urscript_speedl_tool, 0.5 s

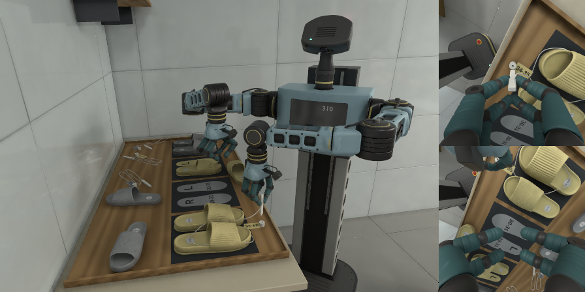R -16 398 889, 0 100 0, -78 0 -62, 22, tips 19 -19 109, 19 19 109, -19 19 109, -19 -19 109. L 106 499 803, 2 100 1, -79 2 -62, 3, tips 19 10 130, 19 -9 131, -19 -4 130, -19 5 130. Base. Camera 599, -1 37 93, 100 3 0

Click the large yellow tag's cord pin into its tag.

speedl(in_tool([0.000, 0.000, 0.000, 0.00, 0.00, 0.00]), a=5) # right
rq_move(205) # right
set_thumb([0.000, 0.000, 0.000]) # right
set_index([0.000, 0.000, 0.000]) # right
set_middle([0.000, 0.000, 0.000]) # right
set_ring([0.000, 0.000, 0.000]) # right
speedl(in_tool([0.003, 0.000, 0.016, 0.01, 0.01, 0.01]), a=5) # left
rq_move(255) # left
set_thumb([0.000, 0.000, 0.000]) # left
set_index([0.000, 0.000, 0.000]) # left
set_middle([0.000, 0.000, 0.000]) # left
set_ring([0.000, 0.000, 0.000]) # left
set_base([0.000, 0.000, 0.000])
